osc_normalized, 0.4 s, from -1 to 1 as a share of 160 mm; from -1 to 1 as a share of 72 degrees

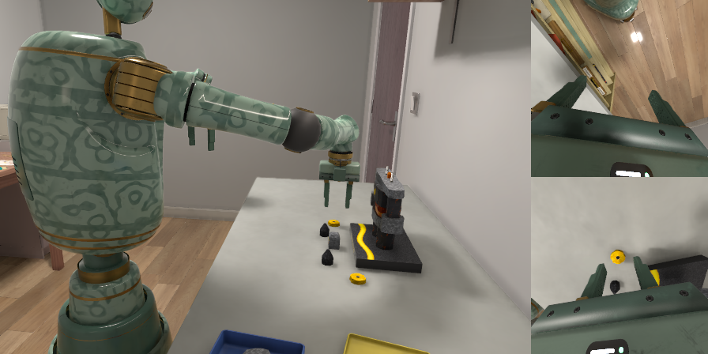R 603 -233 67, 0 0 -100, 74 -67 1, 49. L 382 220 183, 0 0 -100, -15 99 0, 110. Base. Camera -146 -972 422, 54 80 -26, 83 -55 2

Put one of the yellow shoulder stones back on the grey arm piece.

[-0.020, -0.009, -0.069, 0.007, 0.003, 0.000, 0.12, 0.000, 0.000, 0.000, 0.000, 0.000, 0.000, -1.00, 0.000, 0.000, 0.000]
